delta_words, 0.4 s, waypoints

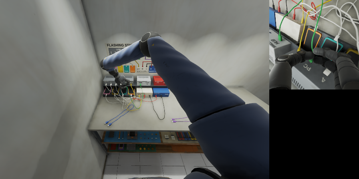R -99 633 805, 38 88 27, -85 45 -26, 0, tips 0 -11 159, 15 6 159, -15 8 160. Base. Camera 761, 0 65 76, 100 0 0

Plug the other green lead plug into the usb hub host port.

R right 1 near 3 tipnear 1 ccw 2 tipright 3t500503499i500498499m500497499 B500500500
